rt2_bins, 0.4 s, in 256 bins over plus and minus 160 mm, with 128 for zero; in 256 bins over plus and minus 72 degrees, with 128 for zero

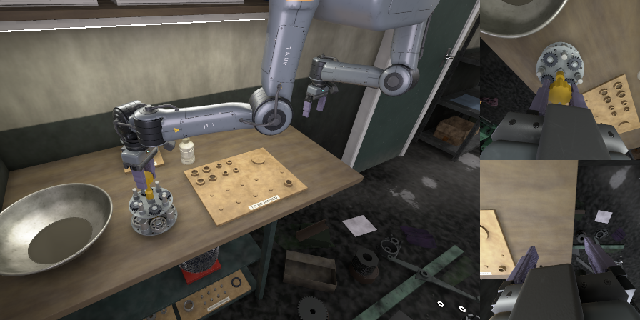R 273 -281 1001, 0 0 -100, 0 -100 0, 94. L 271 524 1001, 0 0 -100, 60 -80 0, 40. Base. Camera -345 695 1519, 60 -53 -60, -64 -77 4

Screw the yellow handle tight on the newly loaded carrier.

0 128 128 128 128 128 128 0 128 128 128 127 128 45 173 128 128 128
